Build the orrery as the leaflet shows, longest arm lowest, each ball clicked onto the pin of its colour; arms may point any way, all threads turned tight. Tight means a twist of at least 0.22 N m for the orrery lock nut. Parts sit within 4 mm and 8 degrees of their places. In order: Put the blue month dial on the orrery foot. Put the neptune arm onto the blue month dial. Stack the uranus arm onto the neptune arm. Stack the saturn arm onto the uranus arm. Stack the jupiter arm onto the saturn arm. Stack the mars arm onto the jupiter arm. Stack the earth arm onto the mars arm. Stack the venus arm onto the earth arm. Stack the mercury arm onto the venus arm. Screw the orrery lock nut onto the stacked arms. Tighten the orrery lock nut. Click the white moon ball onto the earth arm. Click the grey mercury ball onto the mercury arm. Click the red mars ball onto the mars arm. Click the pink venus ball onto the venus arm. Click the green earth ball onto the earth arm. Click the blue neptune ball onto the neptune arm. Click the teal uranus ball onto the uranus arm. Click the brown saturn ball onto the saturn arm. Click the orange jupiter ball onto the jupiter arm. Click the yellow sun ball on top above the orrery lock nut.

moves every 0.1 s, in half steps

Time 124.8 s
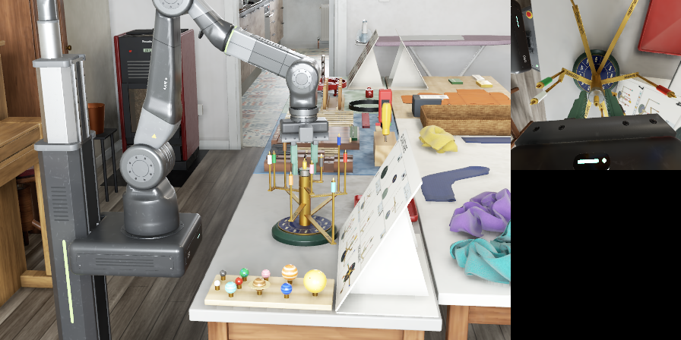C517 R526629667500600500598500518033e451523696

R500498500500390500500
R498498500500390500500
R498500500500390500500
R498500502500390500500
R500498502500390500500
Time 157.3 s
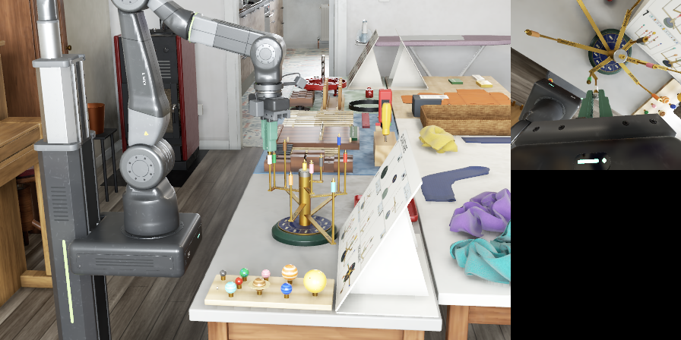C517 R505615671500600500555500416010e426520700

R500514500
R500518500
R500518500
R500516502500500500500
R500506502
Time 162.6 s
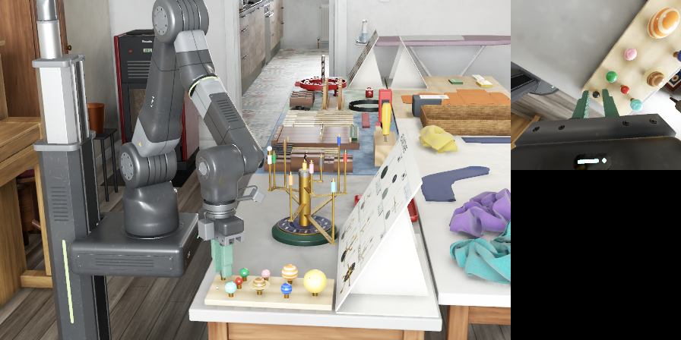C517 R480662596500600500555500417024e458535656

hold
hold
R500498502500500500476
hold
hold
hold
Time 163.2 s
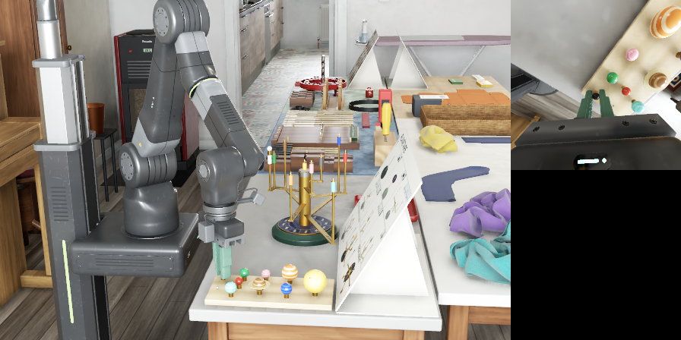C517 R480662596500600500555500417012e458535655

hold
hold
R500488502
R500478502
R500462502
R500448502
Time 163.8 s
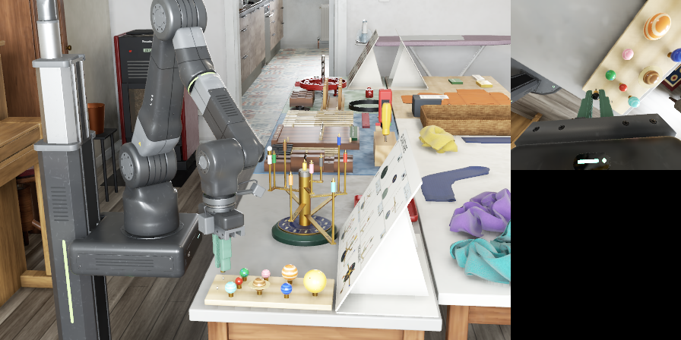C517 R480656596500600500555500417011e456534658

R505424509
R511406518
R524402530
R534408542
R544418556
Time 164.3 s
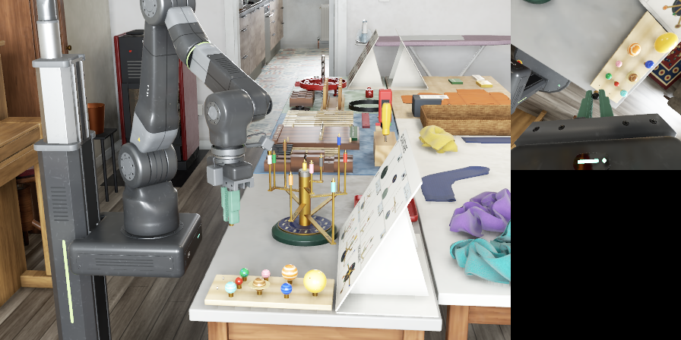C517 R485634602500600500555500417011e449526672

R550428565
R555440572
R559450574
R565458577
R566464581
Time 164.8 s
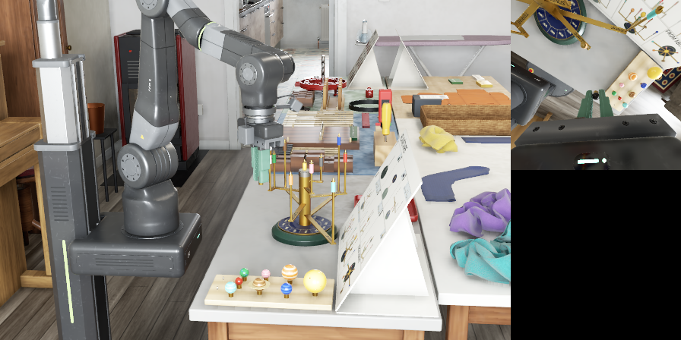C517 R502618623500600500555500417011e445523686

R566468583
R566470583
R566472581
R566474581
R568476584
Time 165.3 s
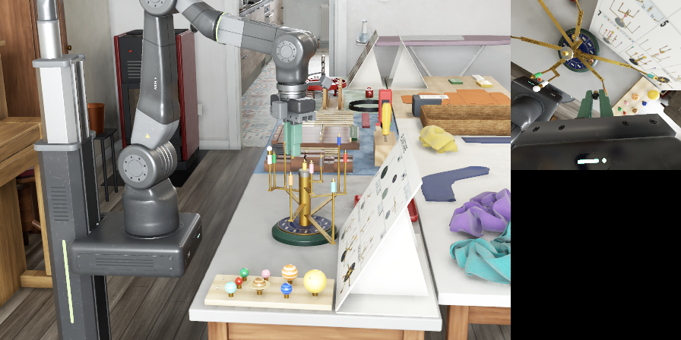C517 R520610646500600500555500417011e445522692

R568478584
R566484581
R561492577
R544510554
R522526528
